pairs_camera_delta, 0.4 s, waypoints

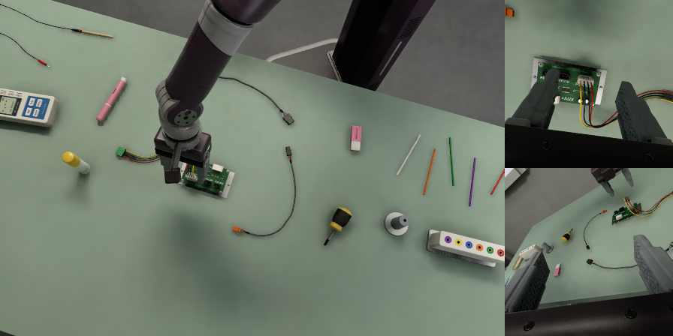R -40 -444 830, 3 100 -5, -91 5 40, 94. L -138 5 847, -10 50 86, -95 -29 6, 64. Camera 924, 1 -27 -96

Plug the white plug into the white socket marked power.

R: position x=+0 y=+0 z=+0 rotation rx=+0.0 ry=+0.0 rz=+0.0 | L: position x=+1 y=-12 z=-27 rotation rx=+0.3 ry=+0.4 rz=-0.3
